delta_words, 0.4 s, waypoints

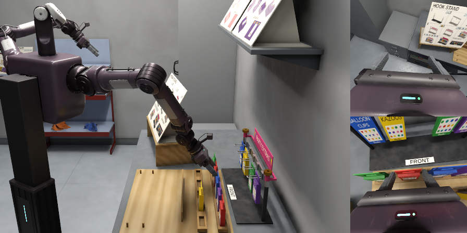R 174 736 1361, 64 77 -2, -3 0 -100, 74. L -466 317 2030, 68 72 16, 23 0 -97, 110. Base. Camera 827, 0 33 94, 100 0 0

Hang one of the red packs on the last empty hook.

R right 0 tipaway 0 close 20 L right 1 tipaway 0 B500500500
